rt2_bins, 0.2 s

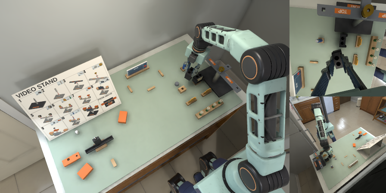R 553 -167 147, 0 1 -100, -94 -33 0, 26. Base. Camera 169 357 987, 40 -25 -88, -52 -85 0

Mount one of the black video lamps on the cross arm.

0 140 96 147 129 127 193 255 128 128 128
